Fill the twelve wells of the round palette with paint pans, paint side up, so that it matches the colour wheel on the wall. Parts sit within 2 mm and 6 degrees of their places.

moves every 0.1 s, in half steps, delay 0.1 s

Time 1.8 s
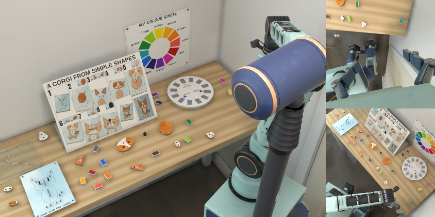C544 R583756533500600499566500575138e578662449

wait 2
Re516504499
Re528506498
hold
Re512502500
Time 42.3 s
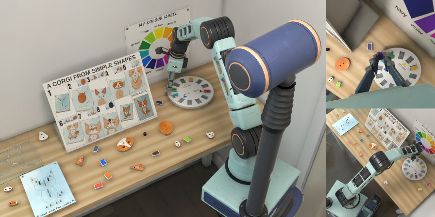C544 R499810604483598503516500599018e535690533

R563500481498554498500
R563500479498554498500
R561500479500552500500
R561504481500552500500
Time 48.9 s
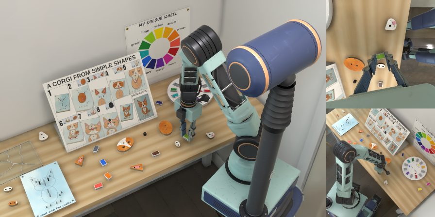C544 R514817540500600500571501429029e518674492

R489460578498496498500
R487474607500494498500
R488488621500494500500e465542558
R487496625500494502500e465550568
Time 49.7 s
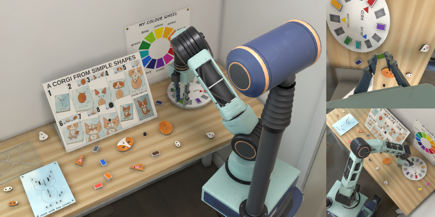C544 R509810586501600498576498436029e511688512

R485506624502492502500
R487510623504492501500
R488518609504494501500
R490522592502496502500
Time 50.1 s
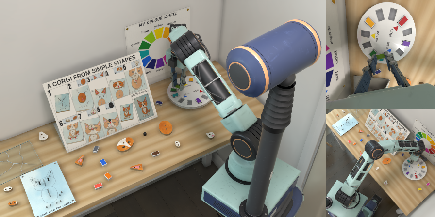C544 R506811612501600499580498440029e511703530

R493524563502496502500
R495520536
R497514515
R497508507
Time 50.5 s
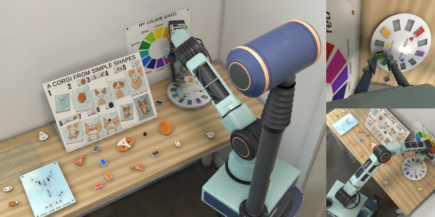C544 R505816624501600499581499442029e514717541

hold
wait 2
R500502498
R500506500500498500500
R500510500
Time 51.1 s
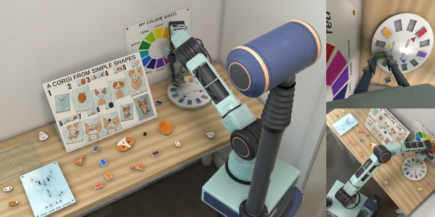C544 R505817624501600500581499442029e514718541

R500510500
R500510500
R500510500
R500508500
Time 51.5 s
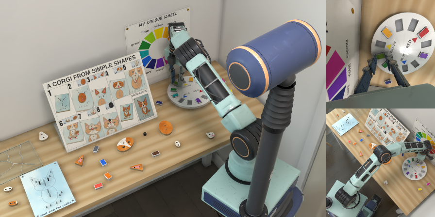C544 R505819624501600500582499442029e514719542

R500504500
hold
hold
R500502500500500500510
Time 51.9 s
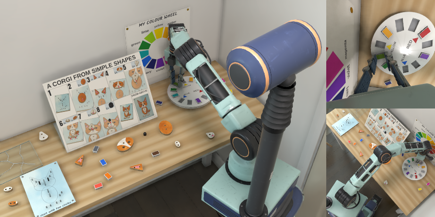C544 R505820624501600500582499442029e514719542

R498502500500500500508
hold
hold
R500498500
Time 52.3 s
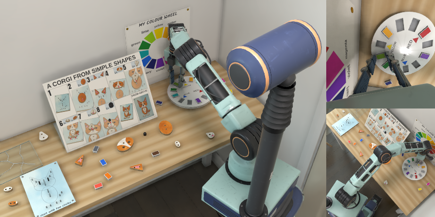C544 R505820624501600500582499442037e514719542

R500492500
R498482492498496502500
R491472477497488505500
R482476453493482506517
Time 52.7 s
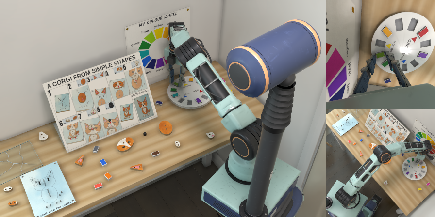C544 R505817623499600499583500444037e514718541

R475488428489476506500
R466498413487478507500
R454500414487484505500e479472466
R444500426487492505500e476488472
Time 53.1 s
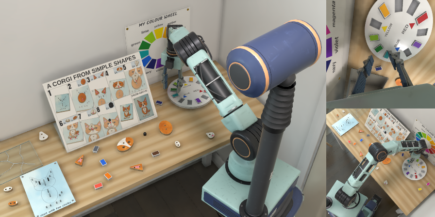C544 R498815607495599491590501457054e513708535

R438500447489496504500
R447498470490500502500
R462500485494500501500
R480502494
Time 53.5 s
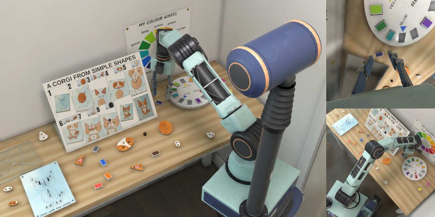C544 R486815598493599484592500460054e508707531

R493500497
R498500500
hold
hold
hold
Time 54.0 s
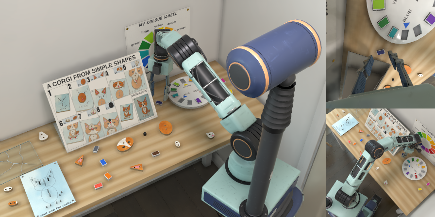C544 R485815597493598484592500460054e508708531

R500514500500500500488
R500526500
R502534498
R502530500
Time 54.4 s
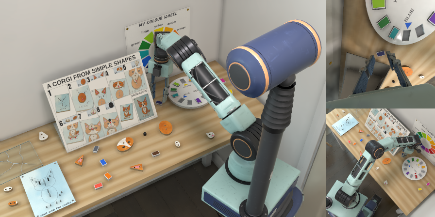C544 R485818597493598484592500460043e507709531

R500520500
R500510500502500500482
R500504500
hold
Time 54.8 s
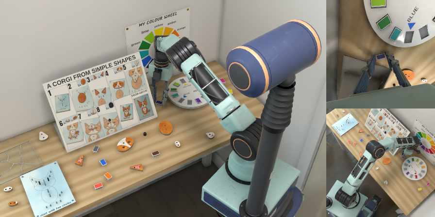C544 R485822597493599484592500460031e507711532

hold
R500484500
R502468500500502500494
R510454498500514500500
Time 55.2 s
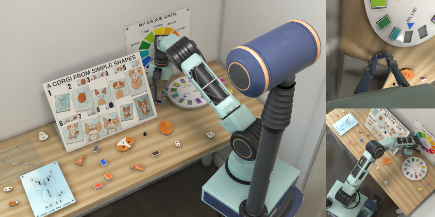C544 R485820597493599485592500460029e507710532

R522450498498528500500
R538456496498544498500
R554470495498554498500
R560486496498558500500
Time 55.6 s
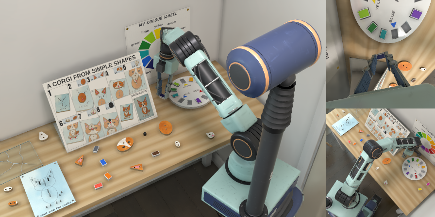C544 R491811596489598486579500438029e510703528

R562496495500556500500
R564500495500558498500e509476484
R564500493500558498500e505480485
R562504493500558498500
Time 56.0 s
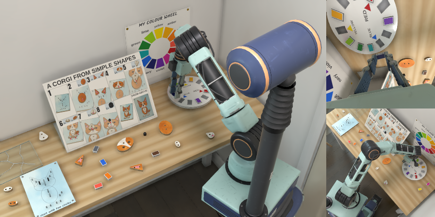C544 R505810595484598492545500411029e513696525

R560510494500556498500
R552516495500552500500
R544520497500548500500
R530520496500536498500
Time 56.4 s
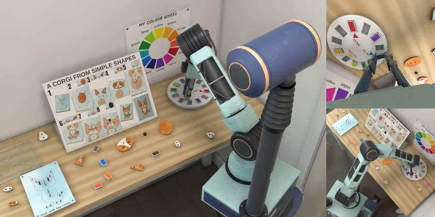C544 R517812593482598499505500400029e515692523

R518518496500522498500
R508514500
R502508500500502500500
R500504500
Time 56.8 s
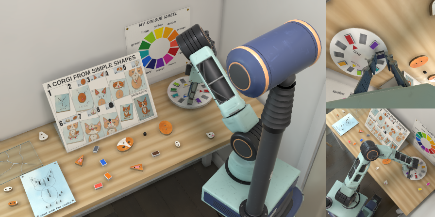C544 R520815593483599501491500400029e515693524

hold
hold
hold
R500502500
R500506502
